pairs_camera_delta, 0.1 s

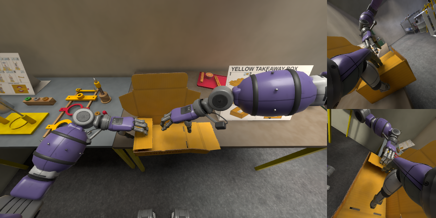R 56 88 479, -9 64 76, -99 -13 -1, 96, tips 15 -12 123, 21 104 125, 4 106 125, -13 107 122. L -117 120 511, 46 54 70, -89 34 32, 63, tips 15 -8 124, 21 -86 125, 4 -86 126, -13 -86 122. Base. Head -1 50. Camera 1319, 0 -65 -76

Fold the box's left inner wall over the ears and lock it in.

R: position x=-9 y=-3 z=+37 rotation rx=+0.2 ry=+3.9 rz=+0.3 thumb thumb_x=+0 thumb_y=+0 thumb_z=+0 index index_x=+0 index_y=+1 index_z=+0 middle middle_x=+0 middle_y=+0 middle_z=+0 ring ring_x=+0 ring_y=+0 ring_z=+0 | L: position x=+0 y=+0 z=+0 rotation rx=-0.1 ry=+0.0 rz=+0.1 grip=-1 thumb thumb_x=+0 thumb_y=-1 thumb_z=+0 middle middle_x=+0 middle_y=+1 middle_z=+0 ring ring_x=+0 ring_y=+0 ring_z=+0 | base forward=+0 left=+0 turn_left=+0.0
